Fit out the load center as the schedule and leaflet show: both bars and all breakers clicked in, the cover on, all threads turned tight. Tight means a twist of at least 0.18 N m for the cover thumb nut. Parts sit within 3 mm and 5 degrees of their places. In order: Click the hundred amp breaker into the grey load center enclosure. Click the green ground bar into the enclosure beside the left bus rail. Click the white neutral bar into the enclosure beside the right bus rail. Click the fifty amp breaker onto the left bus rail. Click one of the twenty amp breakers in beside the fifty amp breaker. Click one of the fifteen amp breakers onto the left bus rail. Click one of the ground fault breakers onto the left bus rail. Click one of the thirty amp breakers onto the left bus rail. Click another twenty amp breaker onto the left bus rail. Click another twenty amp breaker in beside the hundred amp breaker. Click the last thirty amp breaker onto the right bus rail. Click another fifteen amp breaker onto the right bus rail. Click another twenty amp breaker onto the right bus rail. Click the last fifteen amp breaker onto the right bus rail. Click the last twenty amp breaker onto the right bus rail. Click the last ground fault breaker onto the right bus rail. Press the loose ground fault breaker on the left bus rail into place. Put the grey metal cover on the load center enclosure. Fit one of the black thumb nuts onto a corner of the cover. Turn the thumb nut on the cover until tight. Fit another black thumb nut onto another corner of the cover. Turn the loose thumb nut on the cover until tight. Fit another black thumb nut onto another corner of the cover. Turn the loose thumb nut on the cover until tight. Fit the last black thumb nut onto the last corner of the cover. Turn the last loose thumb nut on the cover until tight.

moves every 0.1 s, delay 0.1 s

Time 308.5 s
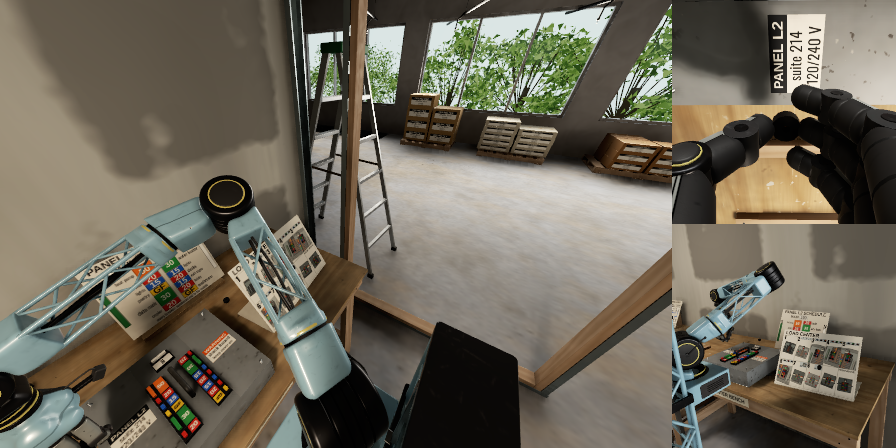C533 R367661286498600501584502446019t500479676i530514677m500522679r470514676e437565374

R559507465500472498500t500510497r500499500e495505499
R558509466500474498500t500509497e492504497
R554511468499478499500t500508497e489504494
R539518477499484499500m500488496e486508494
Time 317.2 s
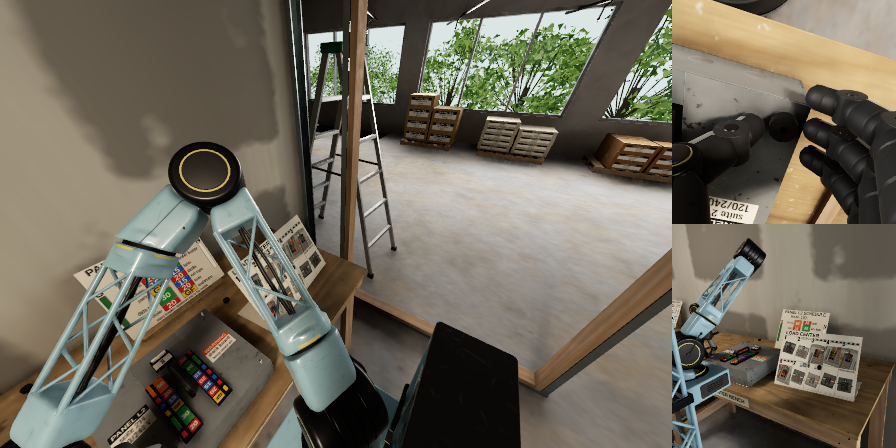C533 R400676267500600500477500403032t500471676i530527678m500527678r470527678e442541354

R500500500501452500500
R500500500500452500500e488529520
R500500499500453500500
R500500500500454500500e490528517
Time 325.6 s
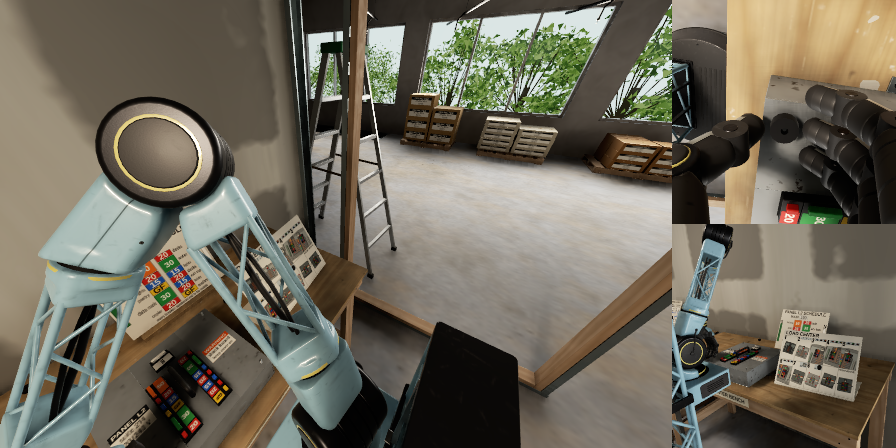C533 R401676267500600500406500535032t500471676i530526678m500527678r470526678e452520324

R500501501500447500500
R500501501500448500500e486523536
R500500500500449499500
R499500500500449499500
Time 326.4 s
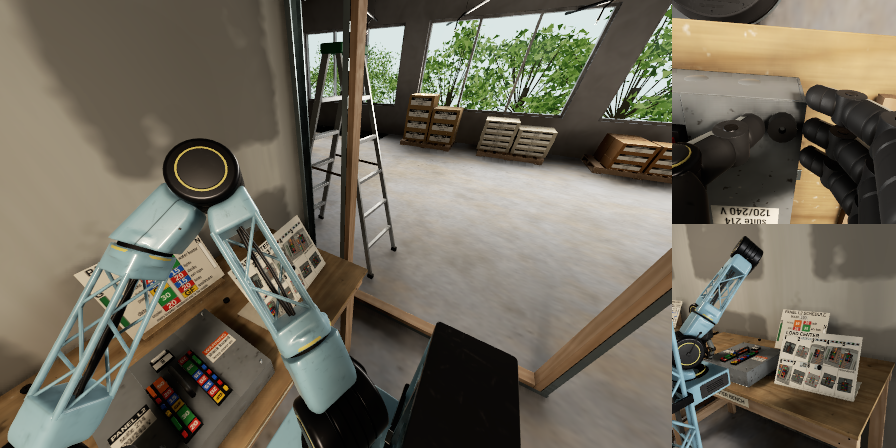C533 R401676267500600500457500410032t500471676i530526678m500526678r470526678e442540352

R500500500500452500500e488529523
R499500500500453500500
R499500499500453500500e488528519
R500500499501453500500
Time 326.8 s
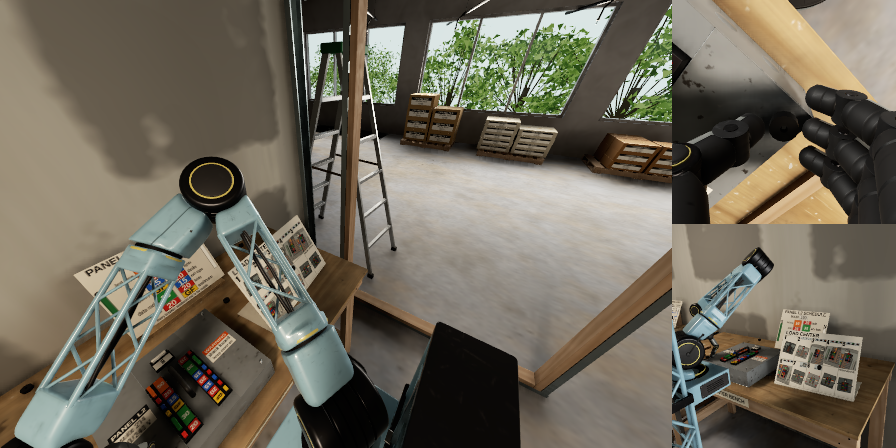C533 R400676267500600500524500403032t500471676i530526678m500526678r470526678e438552362

R500500500501453500500e490527515
R500500500500454500500
R499500499500455500500e490528514
R500500499500455500500
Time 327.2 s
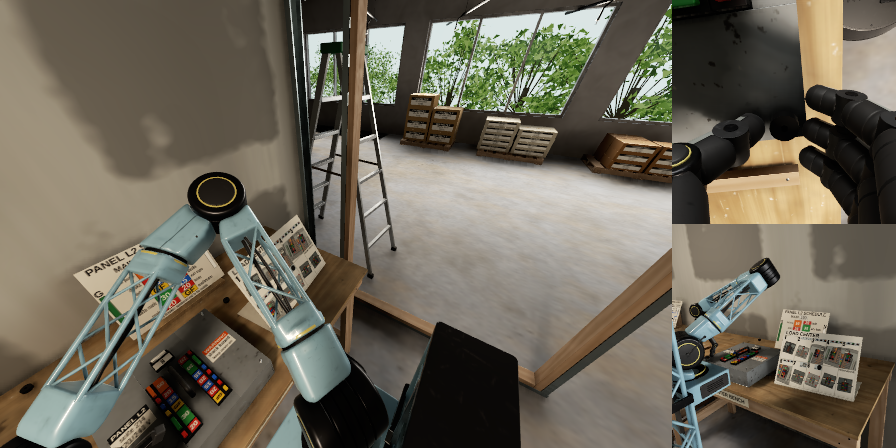C533 R400676267500600500579500439032t500471676i530526678m500526678r470526678e434562369

R501501499500454500500
R500501500500454500500e492524509
R500500500501455500500
R500500500501455500500e491524507
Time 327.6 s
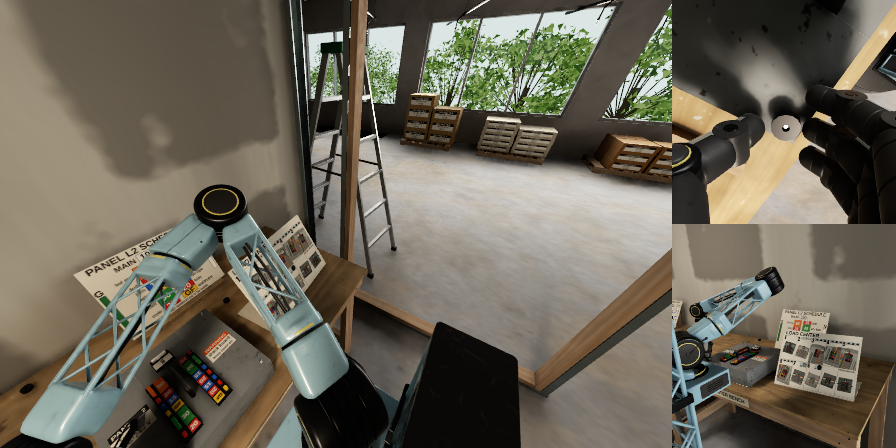C533 R400676267500600500600500499032t500471676i530526678m500526678r470526678e430573374

R501500499500455500500
R501500500500454500500e493524507
R500500500500464500500
R500500499500482500500
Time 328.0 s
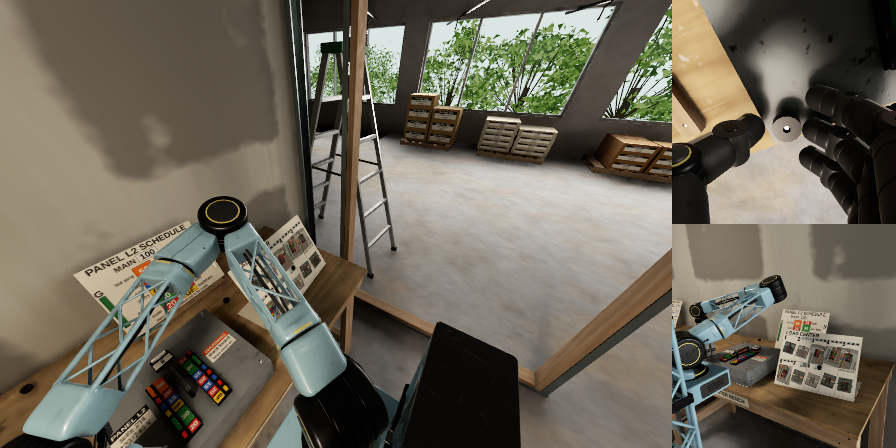C533 R400676267500600500580500560032t500471676i530526678m500526678r470526678e427582377

R500500500500495500500
hold
hold
R500500500500501500500t500503500i500497500m500496500r500497500
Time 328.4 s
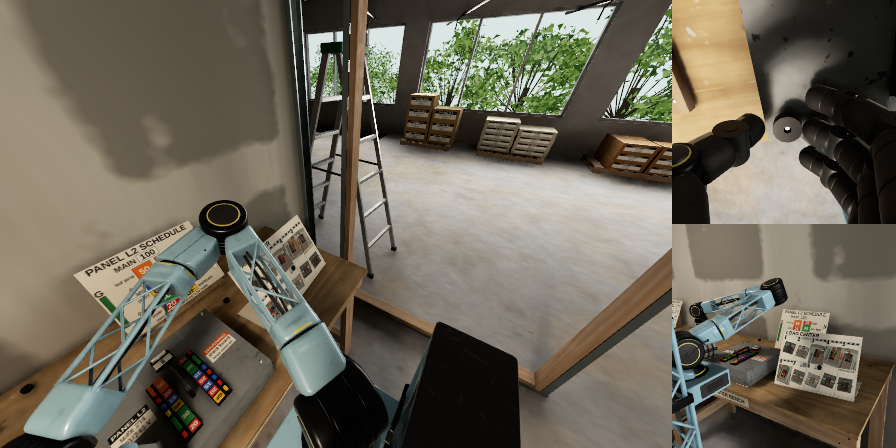C533 R400676267500600500569500573032t500471676i530526678m500526678r470526678e427585378

Rt500507500i500495500m500494500r500496500
R500500500500501500500t500505500r500496500
R500500500500501500500t500505500i500495500m500500499r500496500
R500500499500502500500t500505500i500495500m500500499r500496500
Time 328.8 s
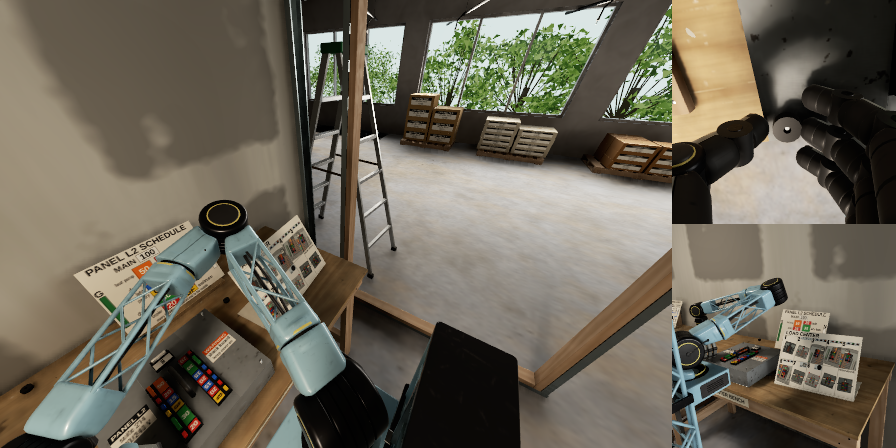C533 R400676267500600500570500572025t500476676i530522678m500524679r470523678e427584378

R500500499500506500500r500496500
R500500500500520500500t500501500i500499500m500498500r500501500e502492497
R500500501500534500500t500506498i500498499m500494499r500498499
R500500500500543500500t500513494i500494497m500490497r500495497e506480494
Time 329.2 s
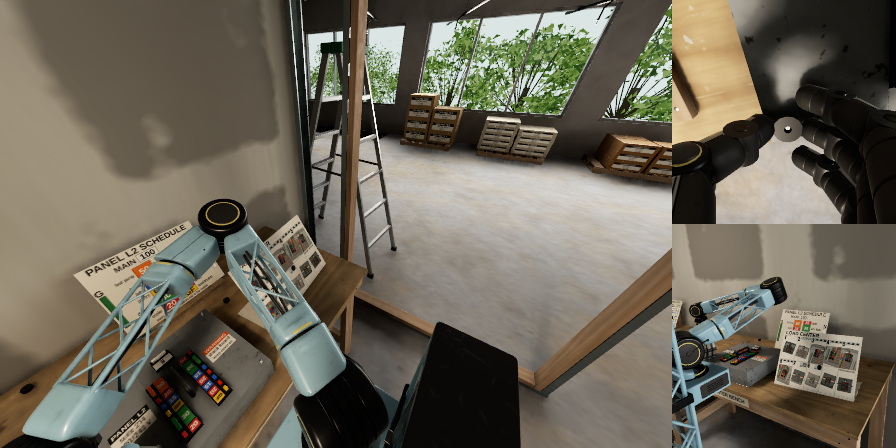C533 R400676267500600500578500563022t500479676i530518678m500525678r470519678e427583377

R500499500500545500500t500518492i500492497m500488497r500491497
R500500500500546500500m500489496r500493498e507477493
R501499500500546500500i500495499m500487496r500495499
R502499500500545500500t500516493m500486496r500497500e508477491
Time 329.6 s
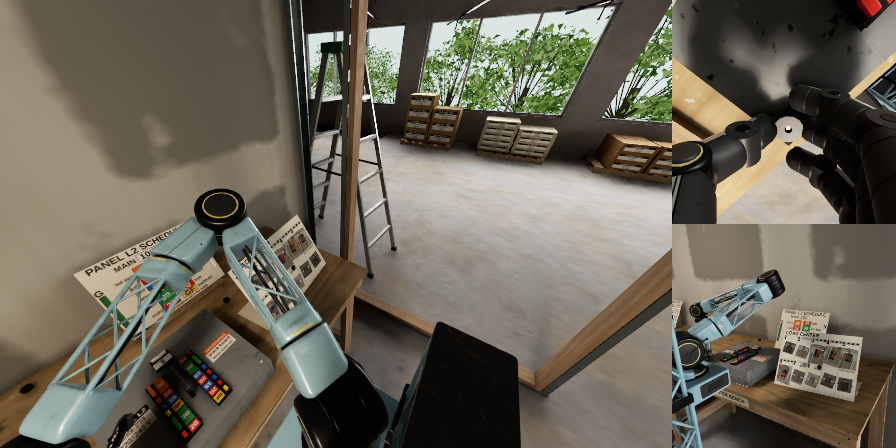C533 R400676267500600500600500505019t500482674i530511675m500524678r470513675e430573374

R502499500500545501500e508477490
R502499500500545501500t500516494
R503499499500546500500t500514494m500487496e509474487
R502499498500546500500t500513495i500501500r500501500
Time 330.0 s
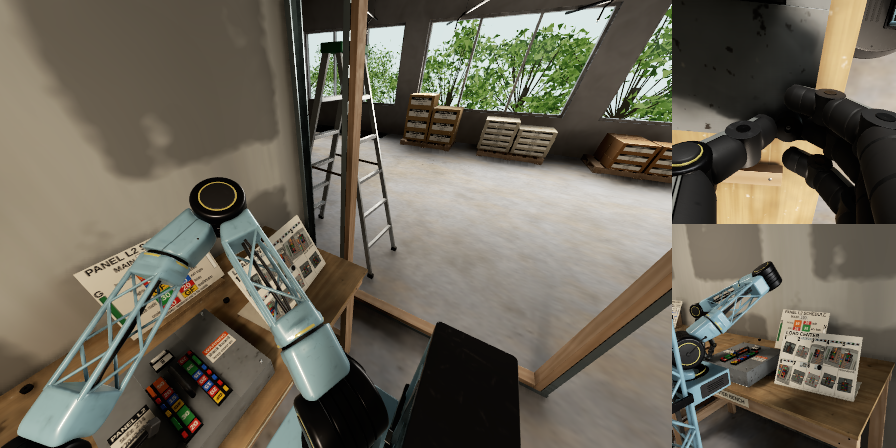C533 R400677268499600500583501444019t500482675i530509675m500524678r470510675e433564369

R502499498499547500500t500513495i500502501m500489497r500502501e510474485
R502499498499547500500t500512496
R502499498499547500500t500512496i500502501m500490498r500502501e510474482
R501499497500547500500t500511496m500491498
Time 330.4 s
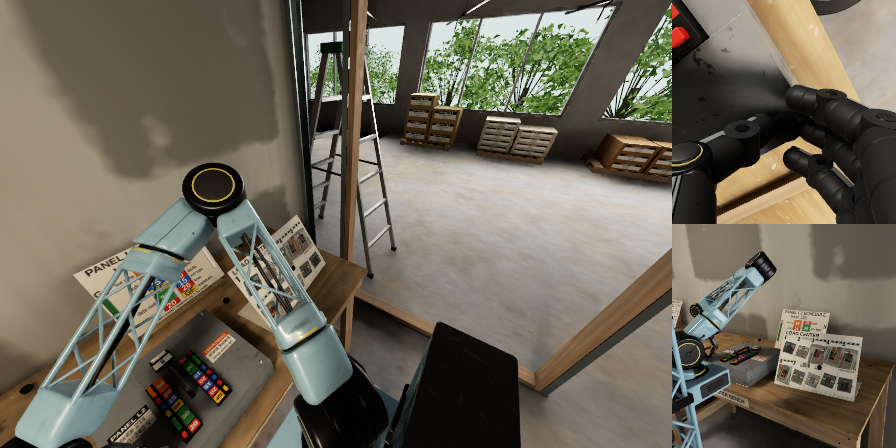C533 R400676268500600500530500405019t500481675i530510675m500523678r470511676e437553363

R501500497500548500500t500510496i500502500r500502500e510473477
R501500497500549500500i500502501m500493498
R501500497500549501500t500509497r500502501e511473474
R500500497500550501500t500511496
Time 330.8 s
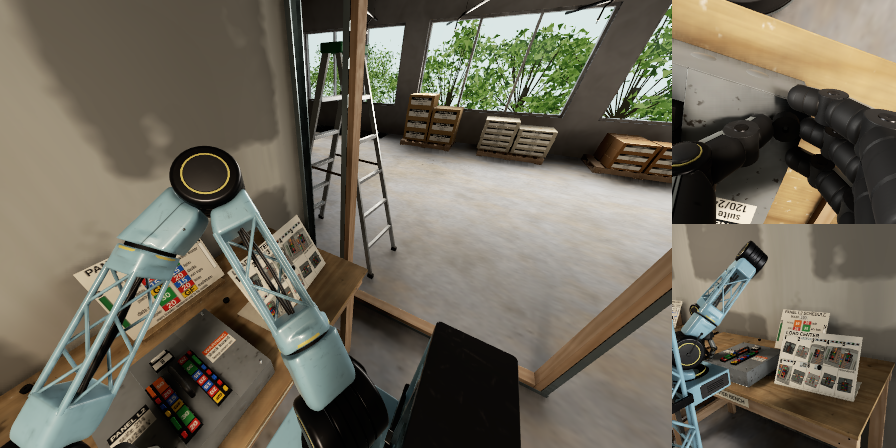C533 R401676268500600500463500407019t500479676i530512676m500522679r470513676e441541353

R500500498499551500500
R500499497499551500500e512474468
R500499497500551500500
R499500497500551501500e511478466
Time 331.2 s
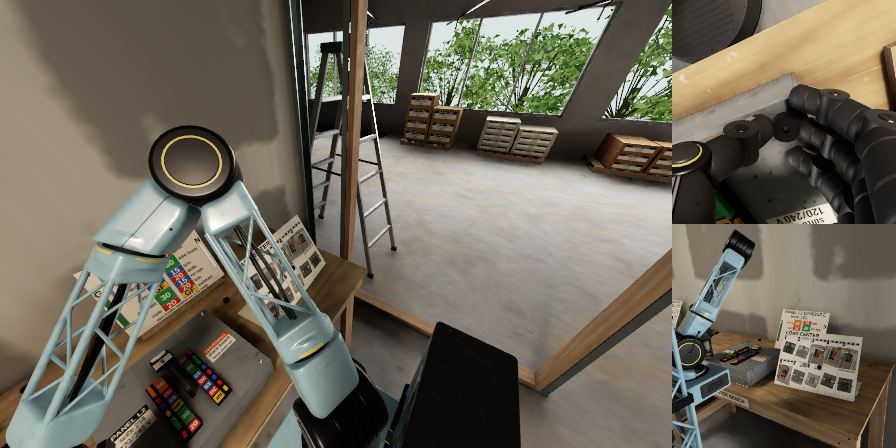C533 R401676268500600500411500455019t500480676i530513677m500522679r470514677e446530341

R499500497500552501500t500510496
R499499498499553501500
R498499498499555500500e510483466
R498499498500556500500
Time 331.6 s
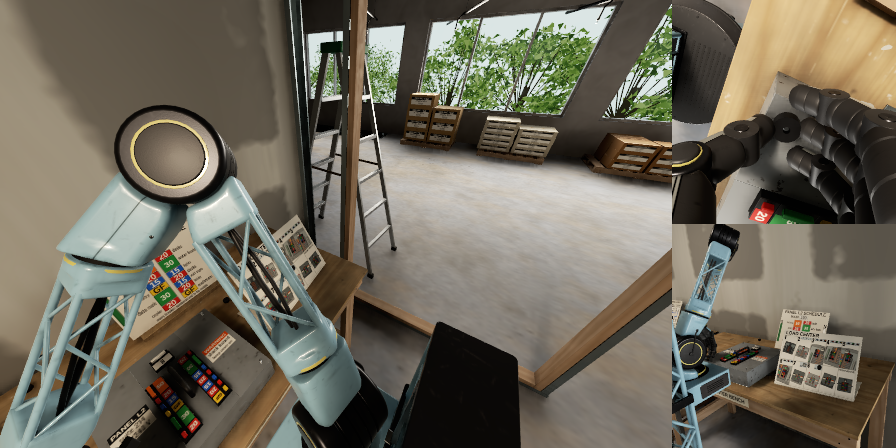C533 R401676267500600500404500527019t500480675i530513677m500523679r470514677e451521326

R498500499500555500500i500499499m500491497r500499499e508488470
R498499499500554501500
R498499500500554501500t500510497e508491475
R498499500500553500500t500511496i500499500m500490497r500499500
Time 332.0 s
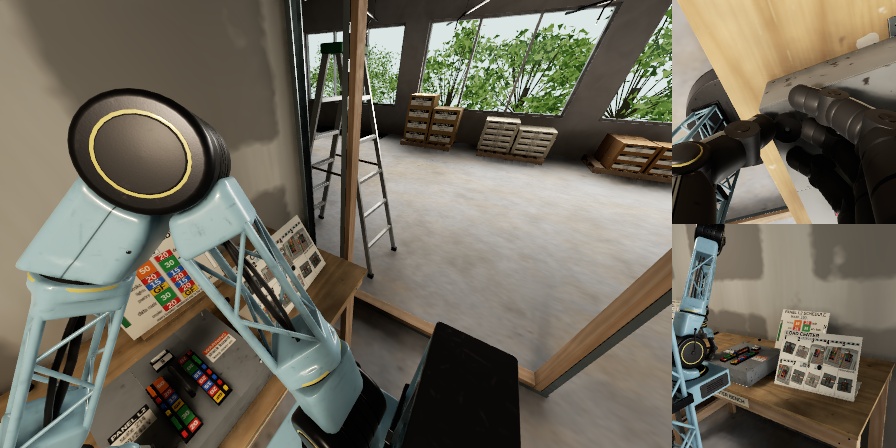C533 R401676267500600500451500587019t500481675i530512676m500523679r470514676e455516314

R498499500500553500500t500512496i500499500m500489497
R499499501500552500500
R499499501500549501500t500511496m500490497e506496482
R499499501500533500500t500509497i500501500
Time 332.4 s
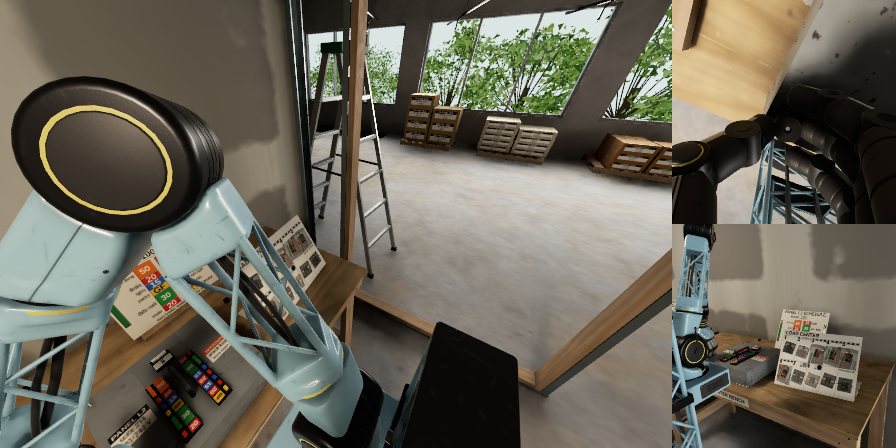C533 R401676267500600500524500597019t500481675i530511676m500524679r470513676e457513304

R500499501500514500500t500507497m500490497r500501500
Rt500507498i500502501
Rt500506498m500491497r500502501
Rt500505499m500493498
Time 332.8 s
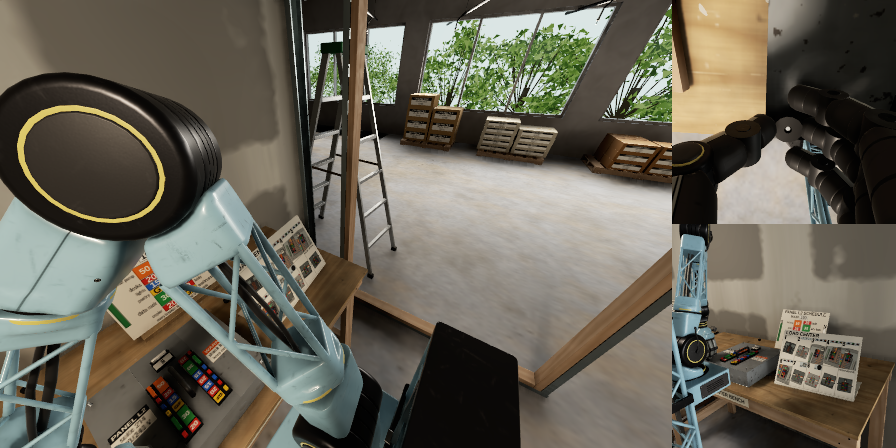C533 R400676267500600500551500586019t500481676i530512676m500524679r470513676e458513302

Rt500502499i500500499m500497499r500500501
Rt500500499m500501500r500499499
R500500500500499500500t500500499r500500499
R500500500500498500500t500500499i500501500m500501500
R500500500500491500500t500499500i500502500m500501500r500502500
R500500500500481500500t500497500i500503500m500503500r500503500
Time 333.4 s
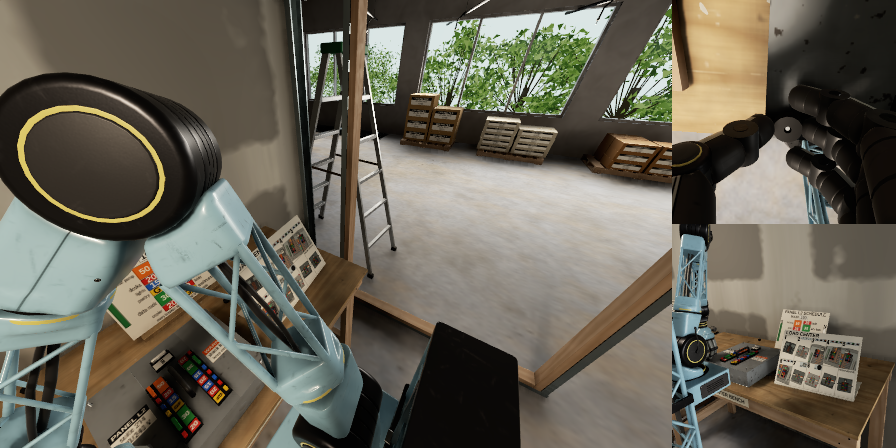C533 R400676267500600500550500587023t500479676i530512676m500525679r470514676e458513302

R501500501500466500500t500492500i500509501m500505500r500508501
R501500501500454500500i500511502m500505499r500510501e496505518
R501500500500448500500i500510502m500502499r500509501
R500500500500447500500m500499499e493507524
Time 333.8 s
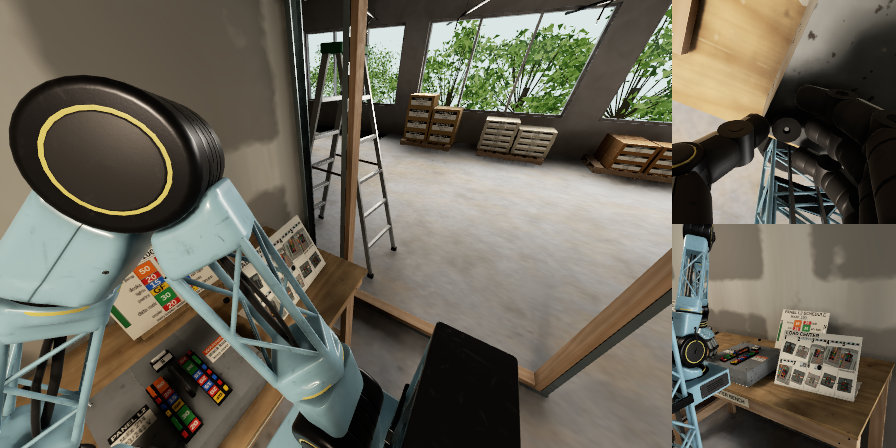C533 R401676267500600500508500600032t500474676i530520676m500529679r470521677e457514306

R500500500500447500500i500503501m500497500r500503501
R501500501500447500500m500497500e492510529
R501500500500447500500
R501500501500446500500i500501500
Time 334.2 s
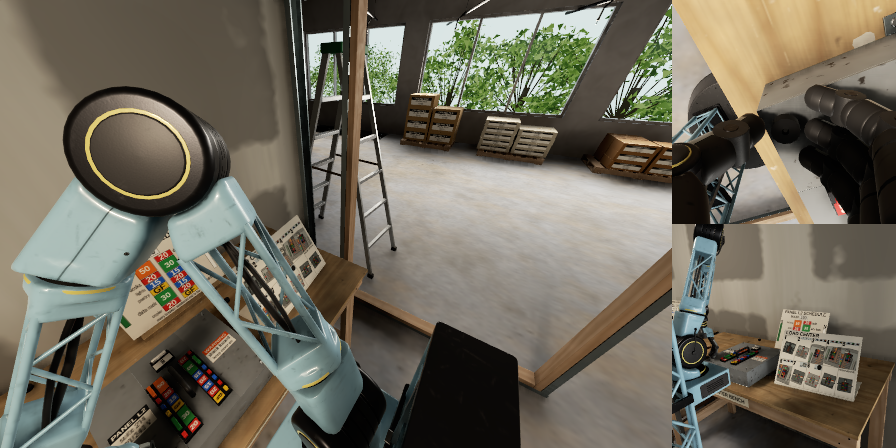C533 R401676267500600500437500578033t500471676i530526678m500528678r470526678e454517316

R500500500500445499500e488517535
R500500501500445499500
R499500501500446500500e487522538
R500500500500447500500
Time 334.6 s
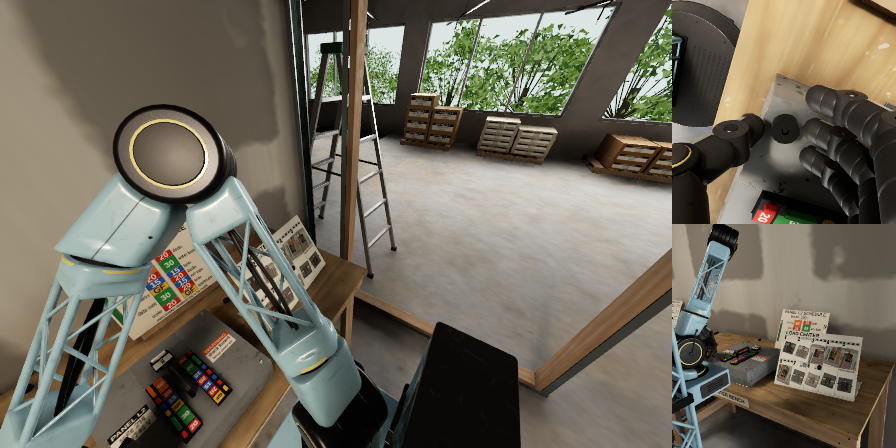C533 R401676267500600500401500511032t500471676i530526678m500527678r470527678e450523330

R500501500500447499500e486525536
R500501501500448499500e486527535
R500500501500449500500
R500500500500450500500e487528531
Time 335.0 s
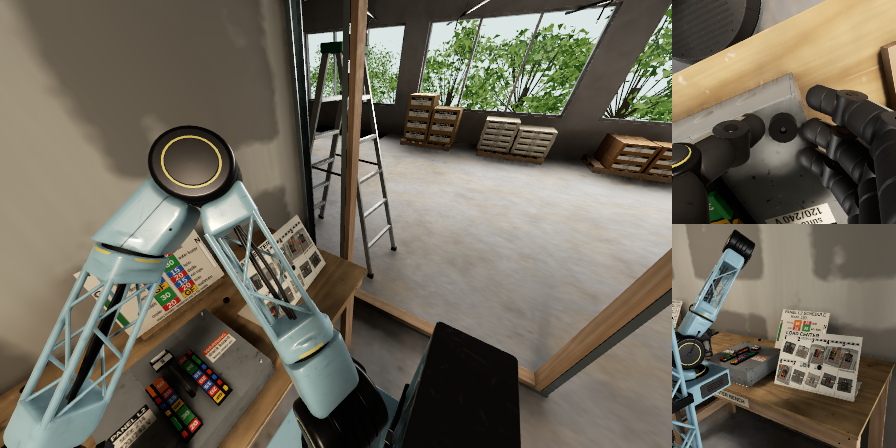C533 R401676267500600500420500440032t500471676i530526678m500527678r470527678e445533345

R500500500500451500500
R499501500500451500500e486530527
R500500500500452500500
R500500500501453500500e487529521
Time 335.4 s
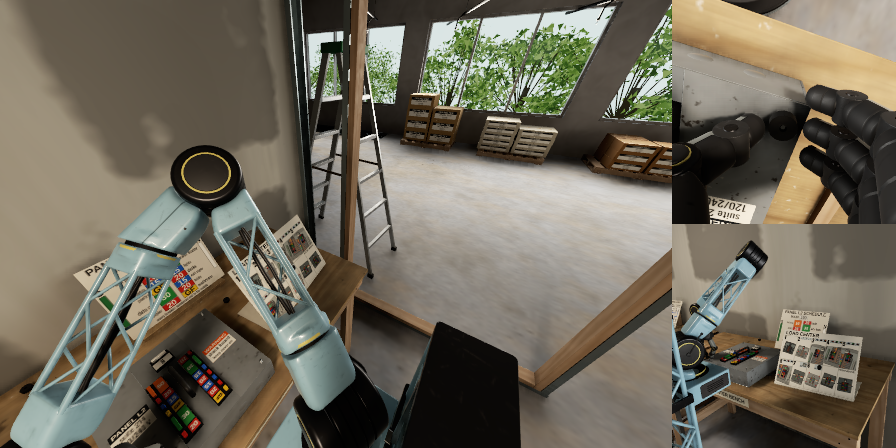C533 R401676267500600500479500402032t500471676i530527678m500527678r470527678e440544357

R500500500501454500500
R500500499500453500500
R499500500500453500500e490527516
R500501500500454500500
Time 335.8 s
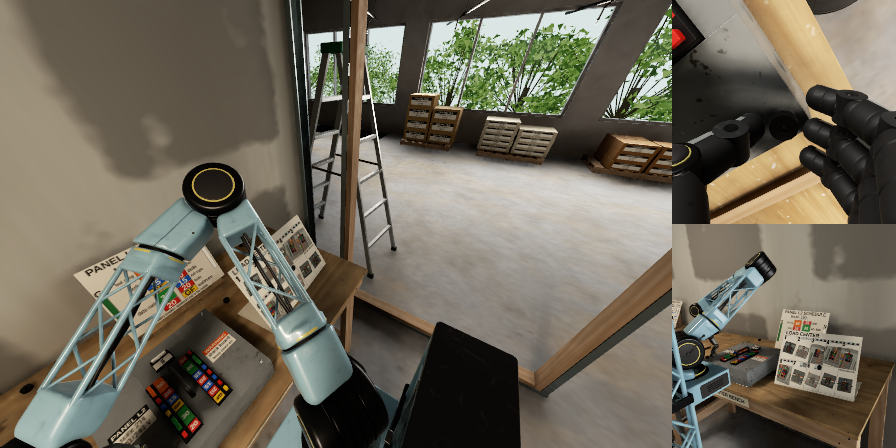C533 R401676267500600500544500410032t500471676i530527678m500527678r470527678e436556365

R500501500500455500500e490527513
R500500499500455500500
R500500499501455500500e490525510
R500500499501455500500
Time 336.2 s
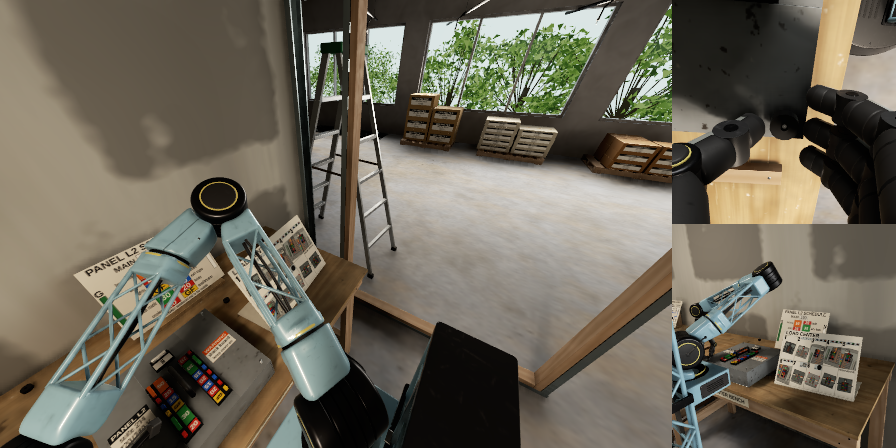C533 R400676267500600500590500456032t500471676i530527678m500527678r470527678e432567371

R500500499500456500500e492524509
R500500500500456500500
R500500500500455500500e492525508
R501500499500455500500
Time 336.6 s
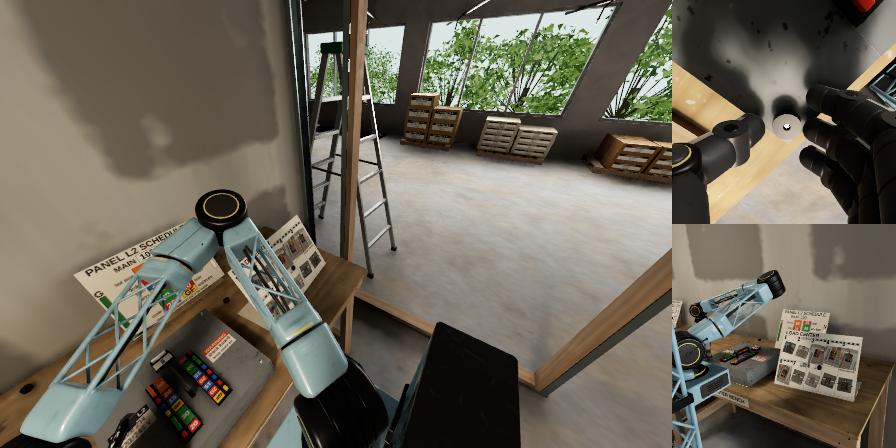C533 R400676267500600500598500518032t500471676i530527678m500527678r470527678e429576375

R500500499500456500500
R500500500500468500500e495515503
R500500500500485500500
hold
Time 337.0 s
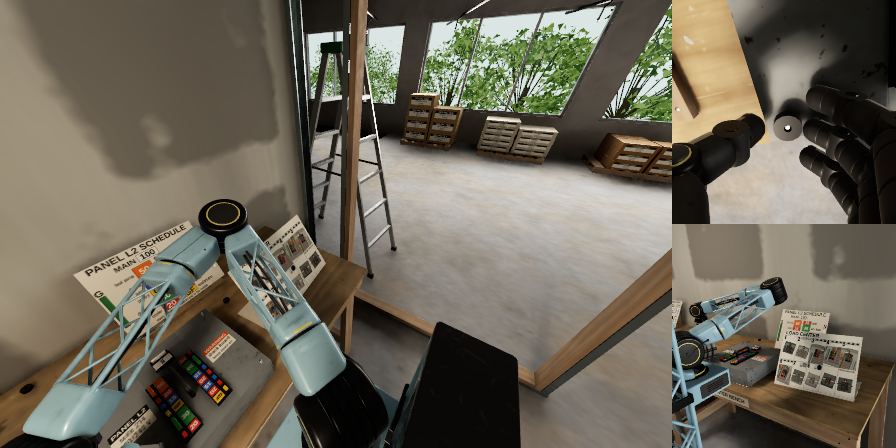C533 R400676267500600500572500569032t500471676i530527678m500527678r470527678e427584378

hold
Ri500499500m500499500
Rt500504500i500496500m500496500r500496500
Ri500495500m500495500r500495500
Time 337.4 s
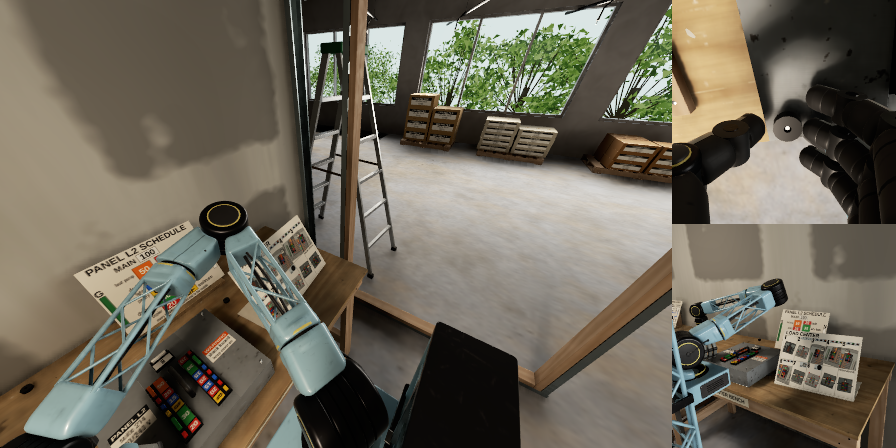C533 R400676267500600500570500571032t500471676i530526678m500527678r470526678e427585378

R500500500500501500500t500505500i500495500m500495500r500495500
R500500500500502500500t500504500i500495500m500500499r500495500
R500500500500506500500t500504500i500495500m500500499r500495500
R500500500500520500500t500504500
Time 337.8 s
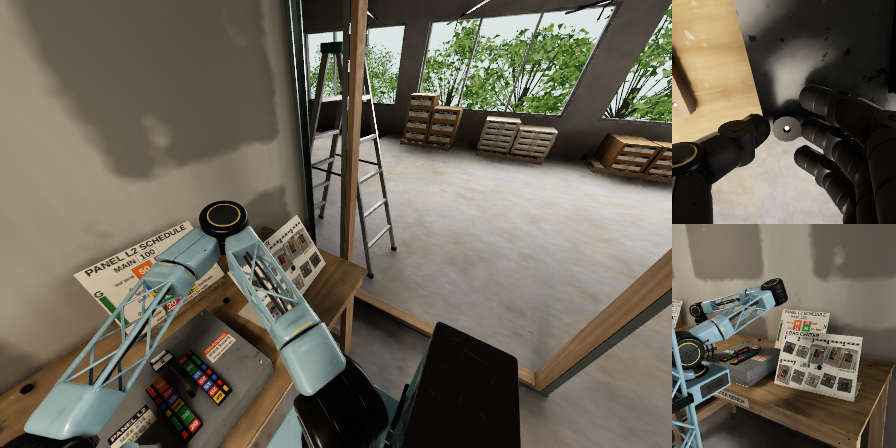C533 R400676267500600500572500570025t500476676i530520678m500525678r470520678e427585378

R500500500500535500500t500501500i500500499m500498500r500499500e504484495
R500500500500543500500t500507497i500497499m500494499r500497499
R500500500500545500500t500514494i500494497m500491497r500494497e506479493
R500500500500545500500t500518492i500492497m500490497r500492496
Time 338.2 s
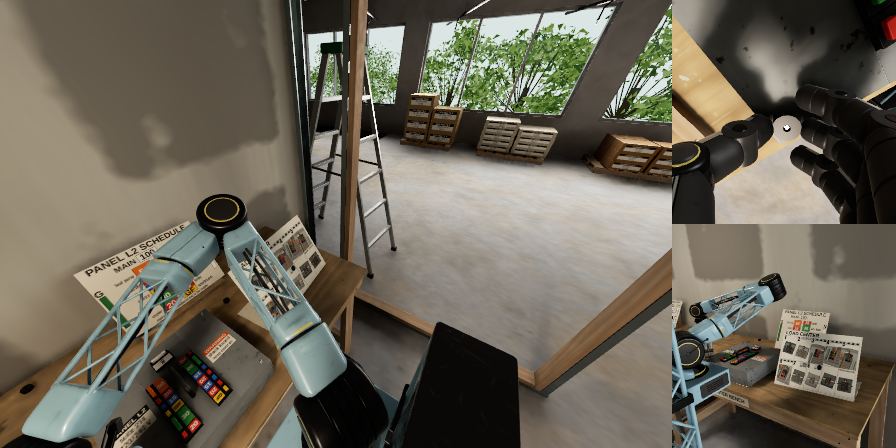C533 R400677267500600500596500528021t500480675i530517677m500524678r470517678e428579376

R501499500500545500500t500515494m500490497e507478492
R501499500500545500500t500515494i500495499m500488497r500495499
R502499500500545500500e508477490
R502499500500545500500t500515494
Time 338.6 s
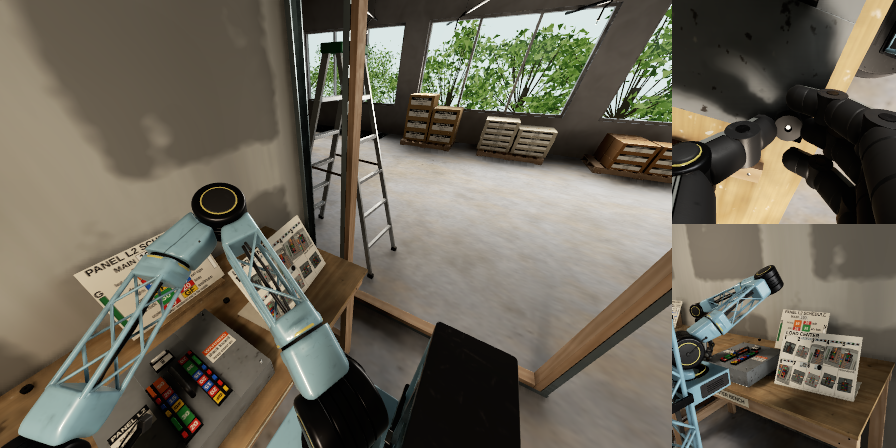C533 R400677267500600500593500464018t500482674i530510675m500524678r470510674e431570372

R502499499500545500500m500487496e508476488
R502499499500546500500i500499500
R502499498500547500500t500515494e508475485
R502499498500547501500t500514495i500500501m500488497
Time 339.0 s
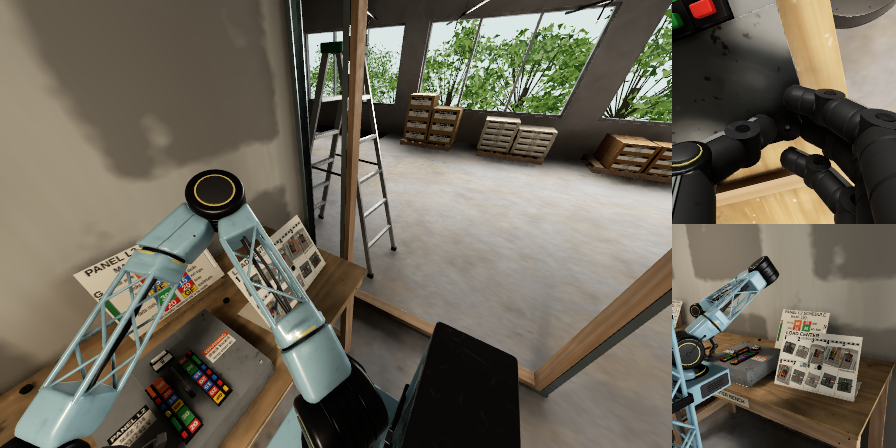C533 R400676268500600501553500415018t500482674i530508674m500523678r470508675e435559367

R502500498499547501500t500513495i500501501m500489497r500501501e510474482
R502499497499547500500t500512496i500502501m500490497
R501500497499547500500t500512496r500502501e510474479
R501500497500548500500t500511496i500502500m500492497
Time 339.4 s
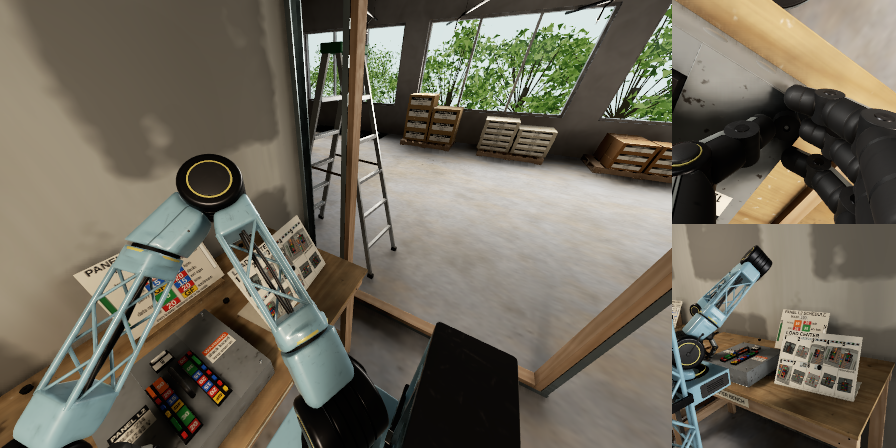C533 R400676268500600500488500401019t500480675i530509675m500522678r470509675e439548359

R501499497500549500500t500510497i500502501m500493498r500502501e511473474
R501500497499550500500t500509497r500502501
R500500497499550501500e512474471
R500500497500551501500i500501500m500494498
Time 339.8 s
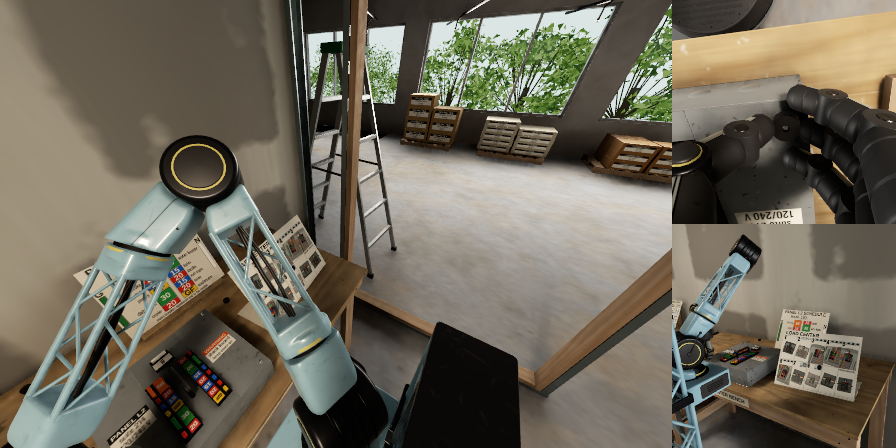C533 R401676268500600500427500432019t500480676i530511676m500522678r470511676e443537349

R499500497500551500500t500508497i500501500r500501500e511476467
R499500497499551500500
R499500497499552501500i500501500r500501500e511479467
R499499497500553501500
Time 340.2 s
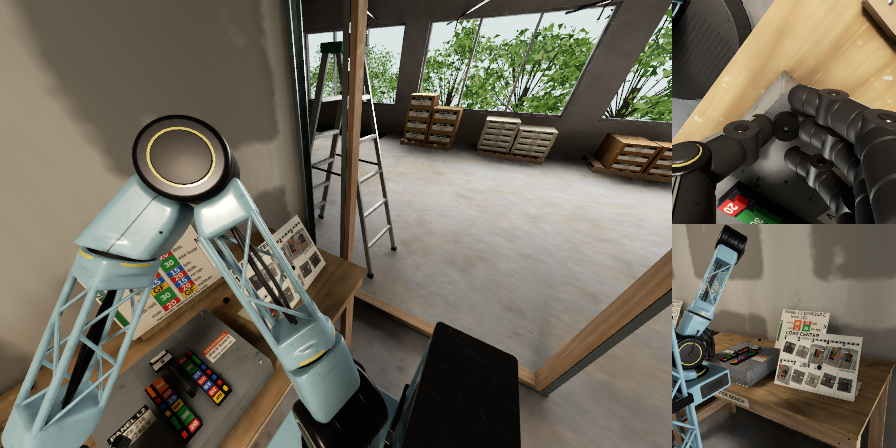C533 R401676267500600500400500498019t500480676i530512676m500522678r470512676e448526335

R498500497500554500500t500509497m500493498
R498500498500555500500t500510496i500499500m500492498r500499500e510485467
R498499498500555501500t500511496
R498499499500554501500m500491497e509489471
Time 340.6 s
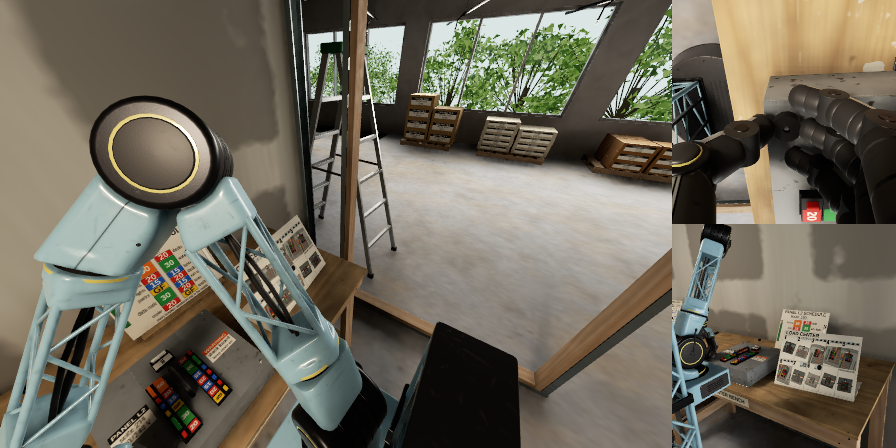C533 R401676267501600500427500568019t500480675i530512676m500523678r470512676e452519321

R498499499500553501500
R497500500500553501500t500509497i500499500m500490497r500499500
R498500500500553501500t500508497e506494477
R498499500500553500500m500491498r500501500
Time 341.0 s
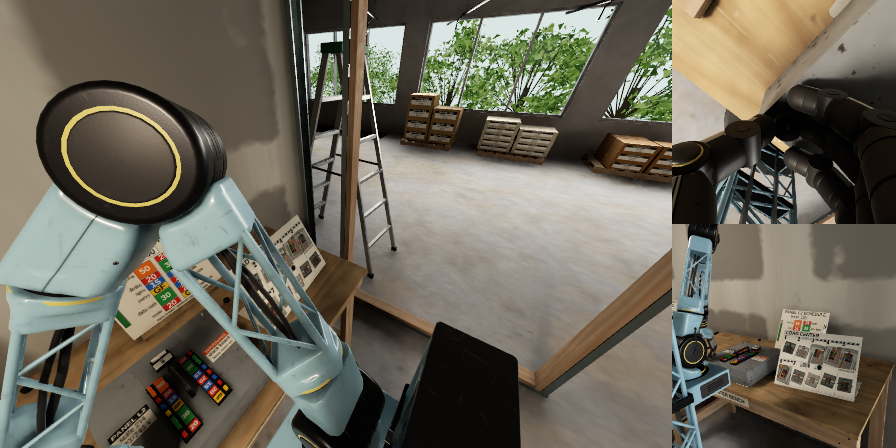C533 R401676267500600500494500600019t500481675i530511676m500524678r470511676e456515309

R498499501500550500500t500506498i500501500m500491498r500501500
R499499501500532500500
R499500501500513500500t500505498r500501500
hold
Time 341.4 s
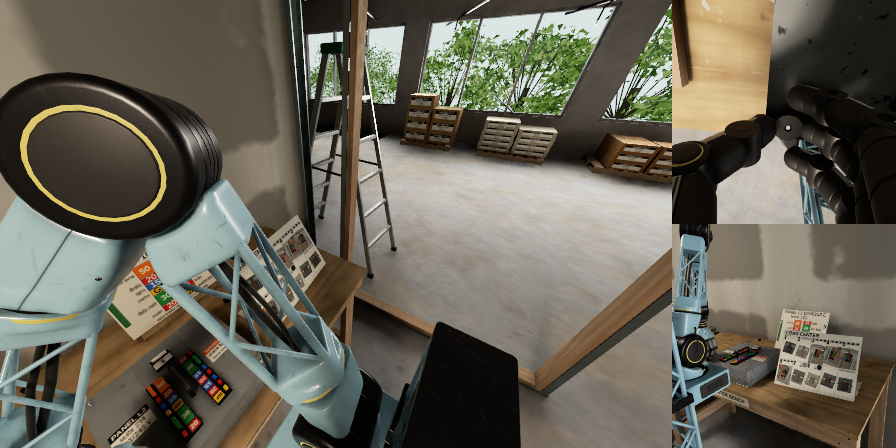C533 R400676267500600500549500587019t500481675i530512676m500524679r470512676e458513303

hold
Rt500504499m500494498
Rt500501499m500498499
R500500500500498500500t500499500m500501500
R500500500500497500500i500501500r500501500
R500500500500489500500t500499500i500502500m500501500
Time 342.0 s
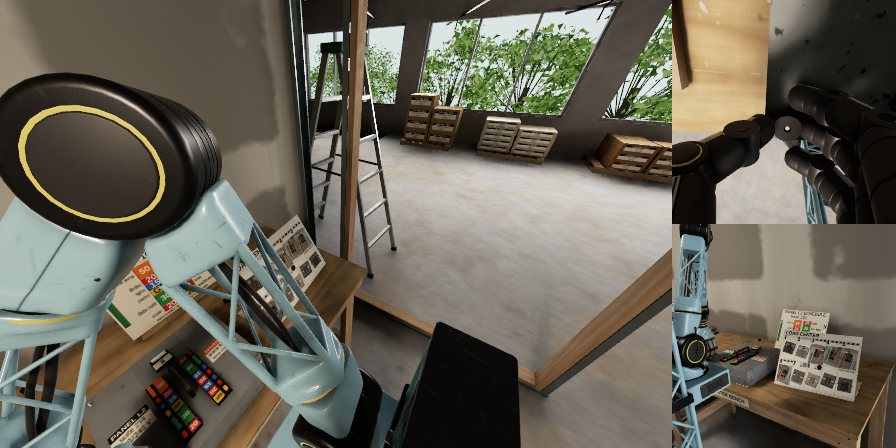C533 R400676267500600500549500587021t500480675i530512676m500524679r470512676e458513302

R500500500500479500500t500499500m500501500r500502500
R501500501500465500500t500497500i500504500m500503500r500504500e496503515
R501500500500454500500t500493500i500510501m500506500r500510501
R501500501500448500500t500493500i500511501m500505499r500511501e494507524
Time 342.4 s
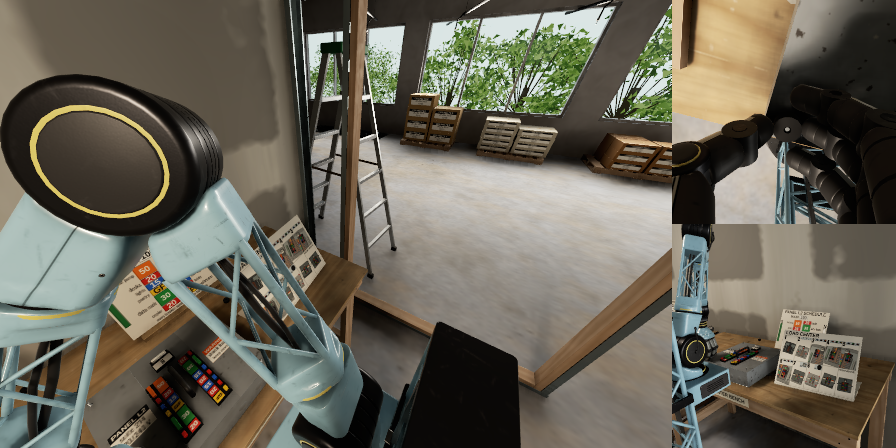C533 R400676267500600500523500597025t500478676i530514676m500526679r470514676e457513305

R500500500500447500500i500509501m500502499r500509501
R501500500500447500500i500505501m500499499
R500500500500446500500i500503501m500497500e491510529
R501500500500445499500m500497500
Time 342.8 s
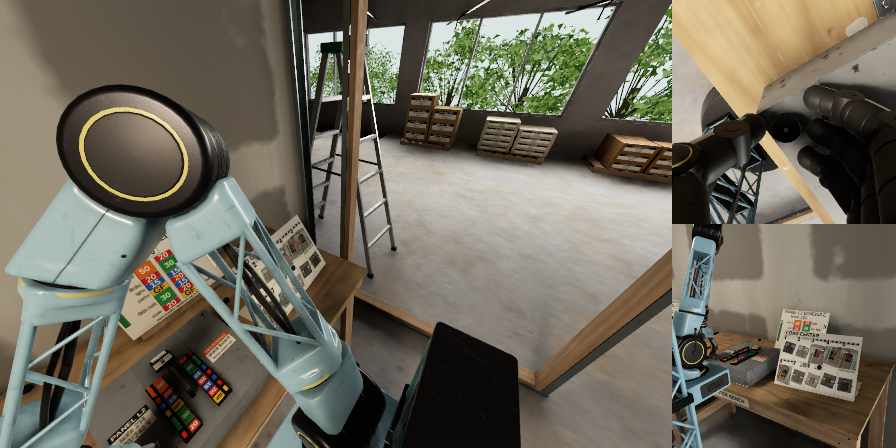C533 R401676267500600500450499587035t500472676i530525678m500530678r470525678e455516314

R500500501500445499500r500501500e489516536
R500500501500445500500
R500501501499446500500m500499500e489519536
R500501501500447499500e486521537
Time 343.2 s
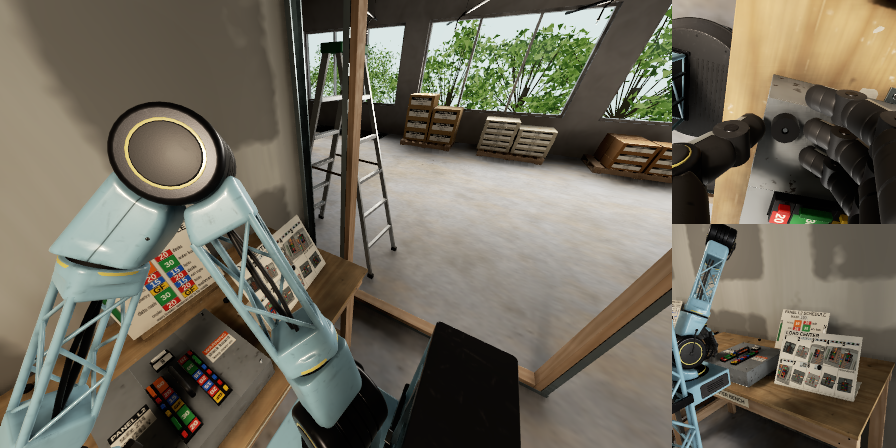C533 R401676267500600501403499526032t500471676i530526678m500527678r470526678e451522328

R500501501500447499500
R500500500500448500500e487526536
R500500500500449500500
R499500500500449500500e487528532
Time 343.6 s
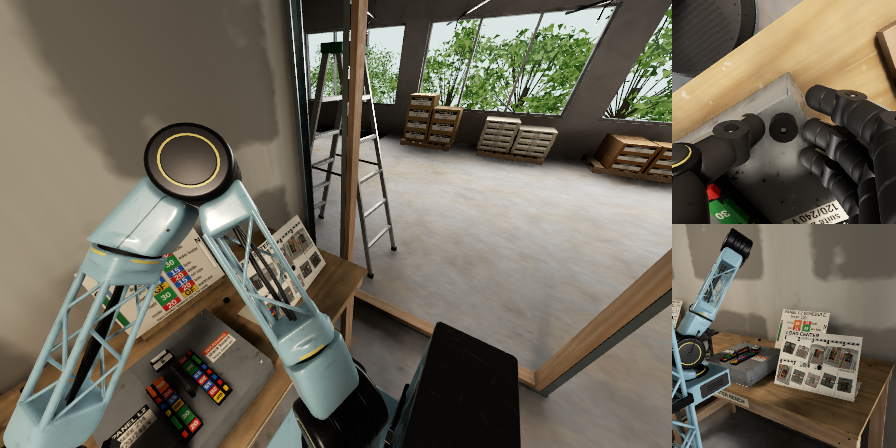C533 R401676267500600500412500452032t500471676i530526678m500527678r470526678e446531343

R499500500500450500500
R500500500500451500500e487529528
R500500500500452500500
R500501500500453500500e488529523
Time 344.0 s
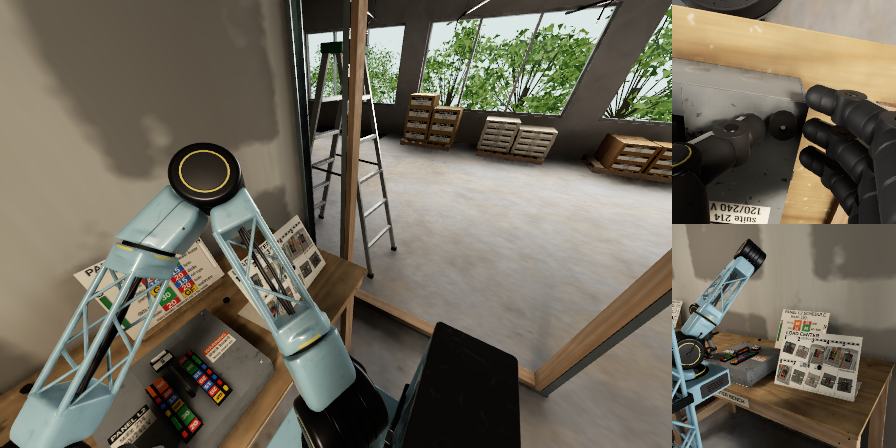C533 R401676267499600500465500406032t500471676i530526678m500527678r470526678e441543355

R500500500501454500500
R500500500501454500500e489528518
R499500499500453500500
R499501499500453499500e489529517
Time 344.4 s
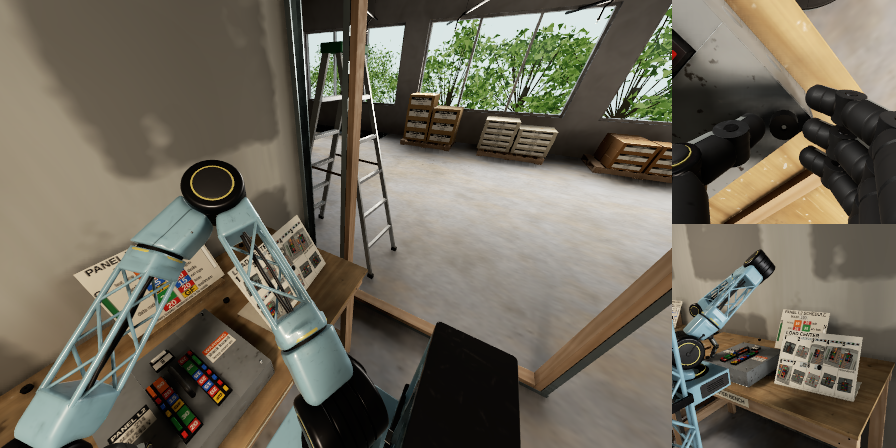C533 R400676267499600500531500405032t500471676i530526678m500527678r470526678e436554364

R500500500500454500500
R500500499500454500500e490526513
R500500500501454500500
R500500500501455500500e490525510
